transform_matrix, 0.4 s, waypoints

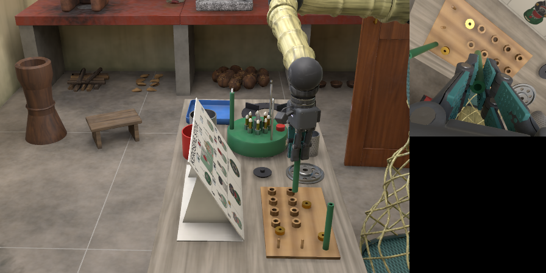R 690 257 243, 1 1 -100, 9 -100 -1, 11. Camera 1159 1411 943, -16 -87 -47, -98 19 -2
matrix: 0.996 0.087 0.013 0.690 0.087 -0.996 0.008 0.257 0.014 -0.007 -1.000 0.243; gripper: 0.011

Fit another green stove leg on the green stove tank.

matrix: 1.000 -0.006 0.005 0.671 -0.006 -1.000 0.002 0.120 0.005 -0.002 -1.000 0.298; gripper: 0.000
